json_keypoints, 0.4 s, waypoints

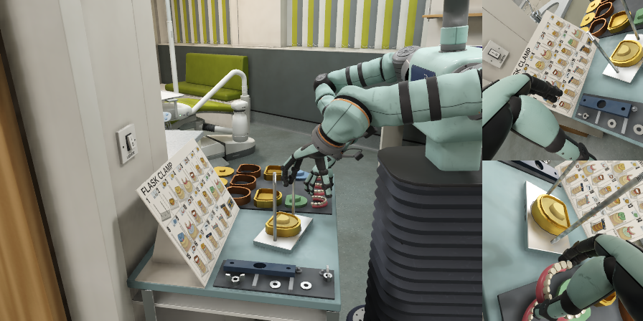R 358 -40 847, -1 0 -100, 89 46 0, 61, tips 13 2 105, 18 75 106, 3 77 105. L 438 400 1059, 0 0 -100, -77 64 0, 81, tips 13 10 103, 18 -89 104, 3 -90 105. Base. Camera 500 1138 1396, 10 -93 -35, -100 -9 -4
{"right": {"points": [358.6, -39.9, 966.7, 321.7, -58.4, 846.9, 394.0, -21.3, 846.5], "thumb": [12.8, 2.0, 105.1], "index": [18.1, 75.0, 105.9], "middle": [2.6, 76.7, 105.4]}, "left": {"points": [438.0, 400.4, 1178.7, 399.0, 432.6, 1058.8, 476.3, 368.2, 1058.6], "thumb": [12.7, 10.3, 103.3], "index": [17.8, -89.1, 104.3], "middle": [3.5, -89.6, 105.2]}, "base": [0.0, 0.0, 0.000]}

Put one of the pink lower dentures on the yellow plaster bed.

{"right": {"points": [401.3, 74.4, 984.1, 370.0, 62.9, 864.1, 432.3, 86.5, 864.0], "thumb": [12.9, 12.7, 105.6], "index": [17.5, 69.3, 106.3], "middle": [3.2, 72.0, 105.3]}, "left": {"points": [438.1, 400.4, 1178.8, 399.1, 432.6, 1058.9, 476.4, 368.2, 1058.7]}, "base": [0.0, -0.2, 0.000]}
